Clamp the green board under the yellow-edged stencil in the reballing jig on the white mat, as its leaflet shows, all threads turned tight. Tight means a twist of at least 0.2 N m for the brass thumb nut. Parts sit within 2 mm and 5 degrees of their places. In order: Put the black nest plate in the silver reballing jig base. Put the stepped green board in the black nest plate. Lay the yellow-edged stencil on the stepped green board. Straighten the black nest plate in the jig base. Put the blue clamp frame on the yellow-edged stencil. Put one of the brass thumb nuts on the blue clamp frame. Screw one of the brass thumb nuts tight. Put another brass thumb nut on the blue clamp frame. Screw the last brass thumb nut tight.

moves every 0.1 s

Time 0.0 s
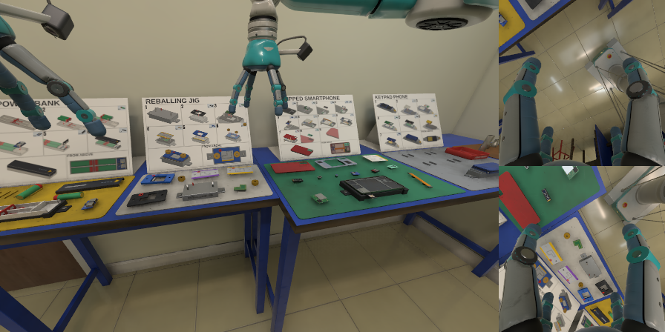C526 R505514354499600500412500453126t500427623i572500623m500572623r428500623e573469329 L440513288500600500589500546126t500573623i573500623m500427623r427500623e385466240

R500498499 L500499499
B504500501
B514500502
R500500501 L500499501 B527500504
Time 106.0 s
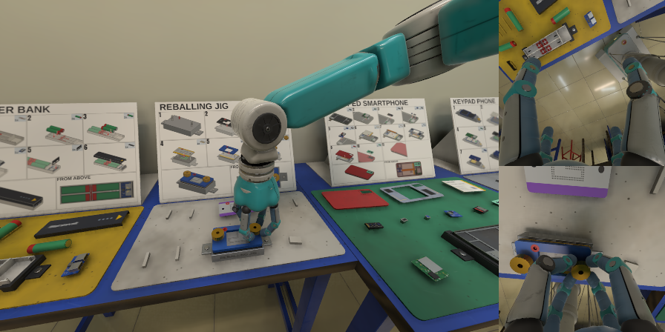C526 R503565311500600500587500451022t500481624i517500624m500517624r481500624e569485326 L402510269500600500589500545126t500573623i573500623m500427623r427500623e365462205

R500498499500555500500t500514493i484500490m500484490r519500490
R500498499501555500500t500514493i482500490m500482490r521500489
R500498499501555500500
R500497500501555500500i483500491r519500490
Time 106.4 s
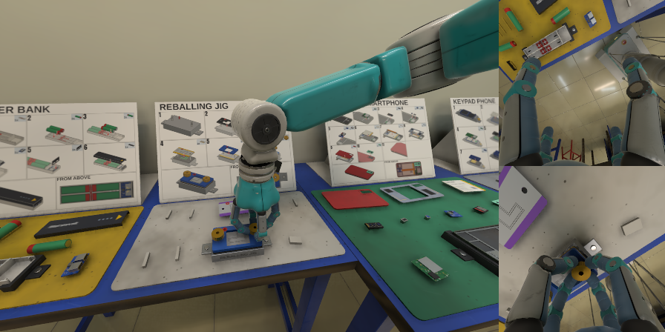C526 R503565311500600500512500401019t500484622i515500622m500516622r483500623e571490325 L402510269500600500589500545126t500573623i573500623m500427623r427500623e365462205

R500497500501556500500
R500498500501556500500
R500498500501555500500
R500497500500555500500
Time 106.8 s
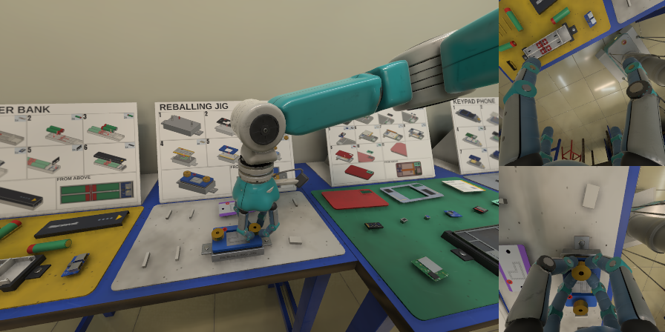C526 R502565311500600500434500425019t500484622i515500622m500516622r483500622e572496323 L402510269500600500589500545126t500573623i573500623m500427623r427500623e365462205

R500498501500555500500
R500498501501555500500
R501497501501556500500
R501497501501556500500
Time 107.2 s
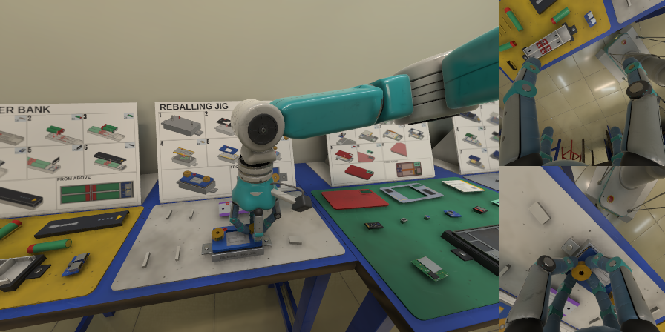C526 R502565311500600500401500488019t500484622i515500623m500516622r483500622e574502321 L402510269500600500589500545126t500573623i573500623m500427623r427500623e365462206

R501498501501555500500
R501498500501555500500e502511495
R501497500501556500500
R501497500500555500500
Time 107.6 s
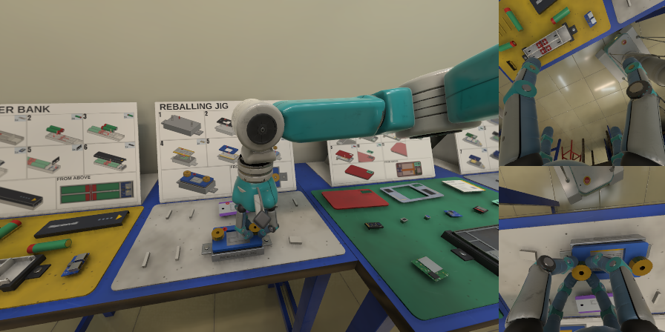C526 R502565311500600500433500574019t500484622i515500623m500516622r483500622e575507318 L402510269500600500589500545126t500573623i573500623m500427623r427500623e365462206

R502498500500555500500
R502497500501555500500
R501497500501556499500
R501498499500555500500
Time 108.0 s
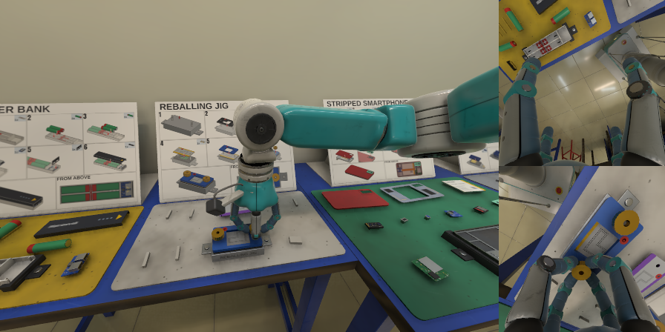C526 R502565311500600499510501599019t500484623i515500623m500516622r483500622e575515314 L402509269500600500589500545126t500573623i573500623m500427623r427500623e365462205

R501498499501555500500
R501497499501555500500e499516488
R501497499500552500500
R501497499500532500500i482499490m499483491
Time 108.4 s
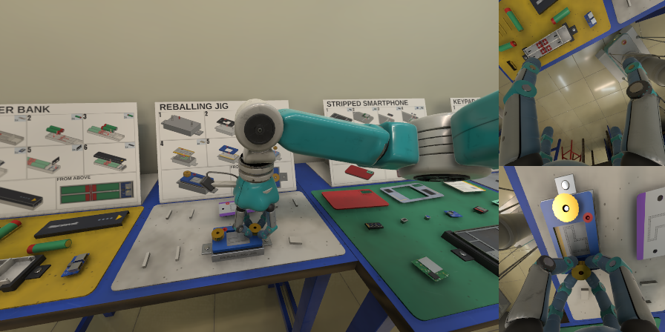C526 R502566311499600499580501561019t500484623i515500623m500516622r483500622e575522309 L401510269500600500589500545126t500573623i573500623m500427623r427500623e365462205

hold
hold
R501497499500500500500
hold
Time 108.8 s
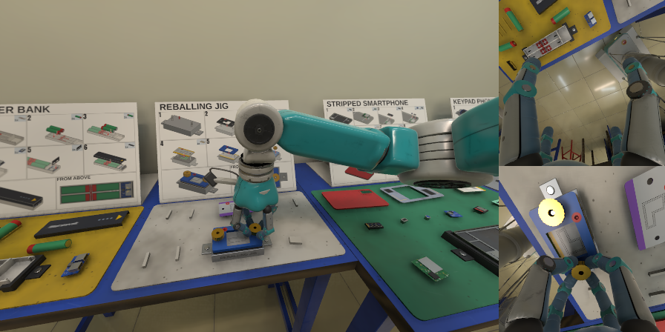C526 R502565311499600499585501552019t500484623i515500623m500516622r483500622e575524308 L402510269500600500589500545126t500573623i573500623m500427623r427500623e365462205

Rt500510495i486499492m499487493r514499493
R501497499500498500500t500503499i495500498m500495498r505500498
R501497499500496500500t500499500i501500500m500501500r499500500
R501498499500490500500t500498500i502500500m500502500r498500500
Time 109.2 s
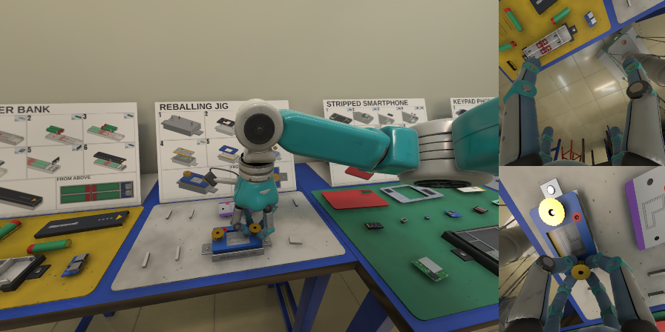C526 R503565311499600499584501554021t500482623i516500623m500517623r482500623e575523308 L402510269500600500589500545126t500573623i573500623m500427623r427500623e365462205

R501498499500482500500t500497500i503500500m500503500r497500500
R501498499500467500500m500503500
R501499499500453500500i502500500
R500499499500447500500e501480514
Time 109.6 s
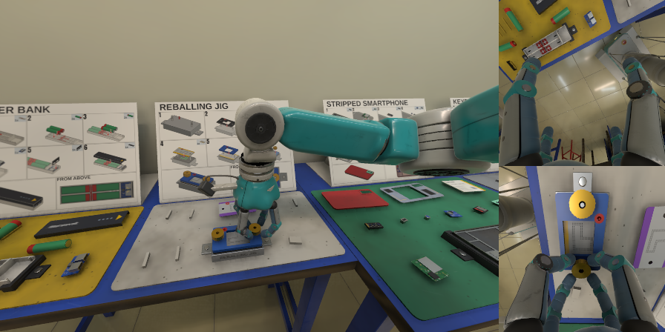C526 R503565311499600499550501587027t500479623i519500623m500520623r479500623e575519311 L402510269500600500589500545126t500573623i573500623m500427623r427500623e365462205

R500498500500445500500
R501498500499445500500i502500500
R501499499499446500500t500499500m500501500
R500499499500446500500r499500500
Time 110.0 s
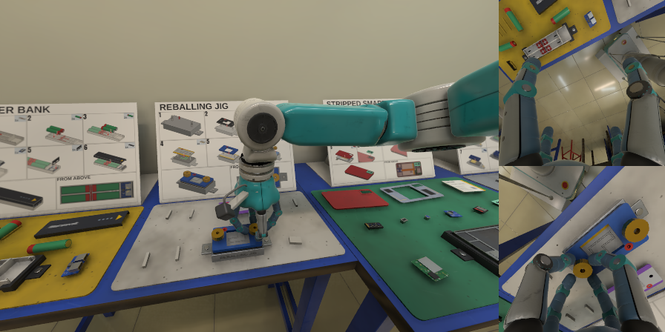C526 R503565311500600499480501598028t500479623i521500623m500520623r479500623e575511316 L402510269500600500589500545126t500573623i573500623m500427623r427500623e365462205

R500499499500445500500m500501500
R500498500499446500500
R500498500499446500500m500501501
R501499499500446500500
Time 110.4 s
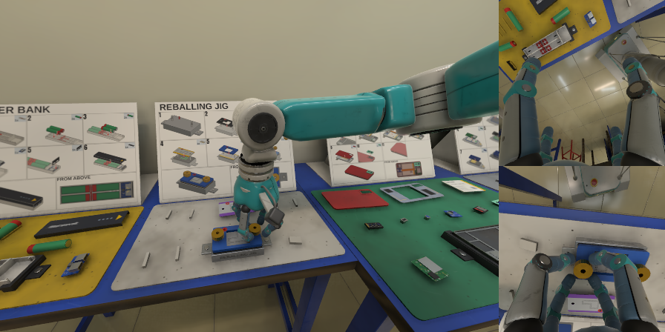C526 R503565311500600499409500542030t500478623i522500623m500521623r478500623e575505320 L402510269500600500589500545126t500573623i573500623m500427623r427500623e365462205

R501499499500445500500m500501500e497484507
R500498500500445500500
R500498500500445500500
R500498499499446500500
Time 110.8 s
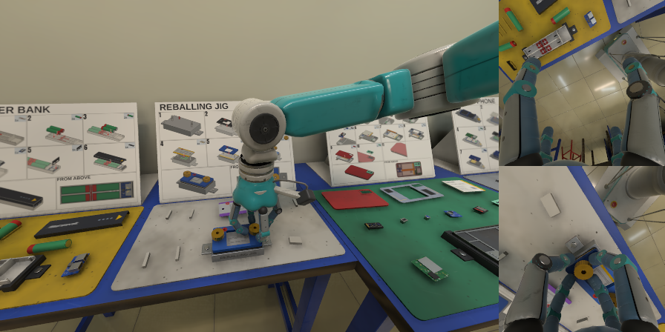C526 R503565311500600500404500471031t500478623i522500623m500522623r478500623e573498323 L402510269500600500589500545126t500573623i573500623m500427623r427500623e365462205

R501498499499446500500
R501499500500446500500
R500499499500446500500
R500499499500445500500
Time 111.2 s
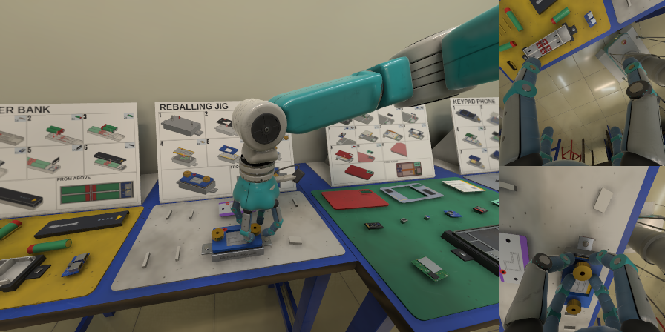C526 R503565311500600500466500406031t500478623i522500623m500522623r478500623e572493324 L402510269500600500589500545126t500573623i573500623m500427623r427500623e365462205

R500498500500445500500
R501498499500445500500
R501499499499446500500e495487503
R500499499499446500500
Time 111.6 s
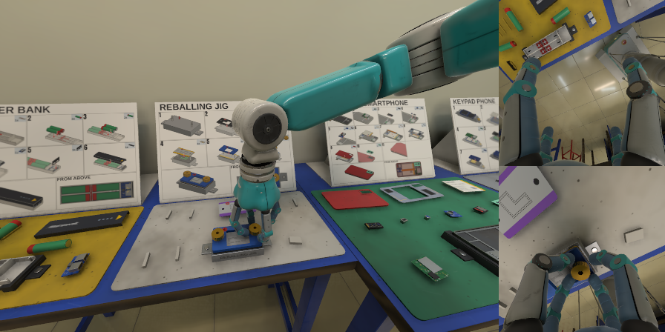C526 R503565311500600500547500412031t500478623i522500623m500522623r478500623e570488326 L402510269500600500589500545126t500573623i573500623m500427623r427500623e365462205

R500498500500446500500
R500498499500445500500
R500498499500449500500
R500499499500468500500
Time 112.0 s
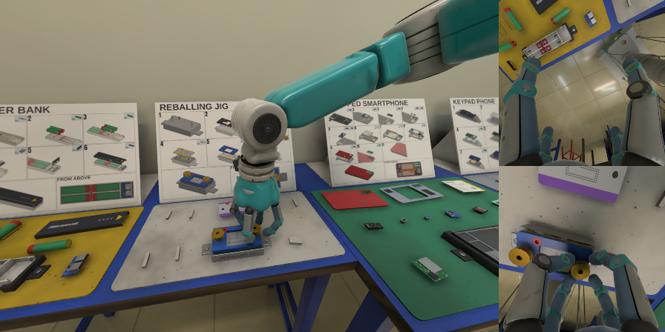C526 R503565311500600500596500473031t500478623i522500623m500522623r478500623e568484327 L402510269500600500589500545126t500573623i573500623m500427623r427500623e365462205

hold
R501499500
hold
hold
hold
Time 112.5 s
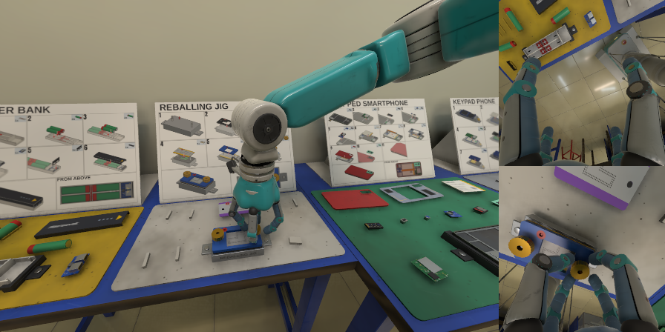C526 R503565311500600500598500482031t500478623i522500623m500522623r478500623e568483327 L402510269500600500589500545126t500573623i573500623m500427623r427500623e365462205

R500499499500501500500t500505500i495500500m500496500r505500500
R500499498500502500500
R500498498500505500500t500506500i495500500m500496500r505500500
R500498499500511500500t500500499i495500500m500495500r500500499
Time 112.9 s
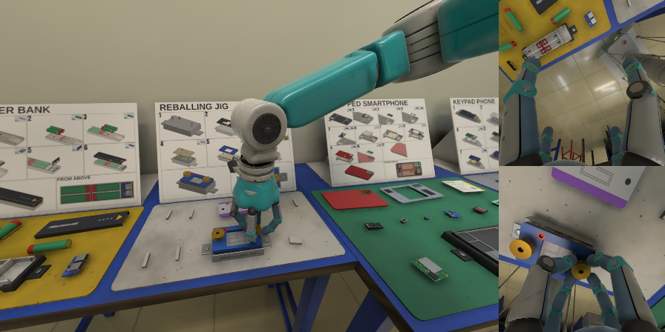C526 R502565311500600500597500476023t500482624i518500624m500518623r481500624e568483327 L402510269500600500589500545126t500573623i573500623m500427623r427500623e365462205

R501499499500528500500t500500499r500500499
R501499499500546500500i500500499
R500499499501554500500t500507498i492500496m500494497r509500497
R500499499501555500500t500512495i486500493m500489494r515500494
